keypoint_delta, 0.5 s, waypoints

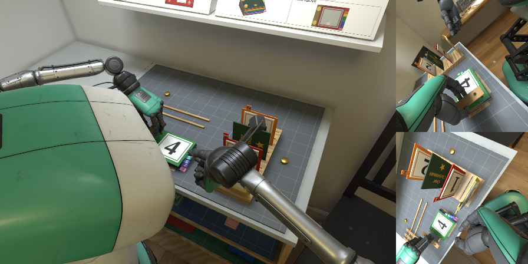R -33 498 406, -66 32 68, 44 90 -1, 4, tips 15 33 124, 15 61 126, 7 43 74, -10 40 66, -22 39 60. L -182 584 599, 1 100 0, -86 1 51, 20, tips 15 -29 124, 23 -64 125, 6 -63 126, -10 -43 56, -22 -41 52. Base. Camera 667, -4 71 70, 100 6 0

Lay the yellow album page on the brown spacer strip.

R545448500479541450489534460t500499500i500500500m500500500r500500500l500500500 L504508494514500493488500508t501491498i500504499m499505498r500500500l500500501 B500500500
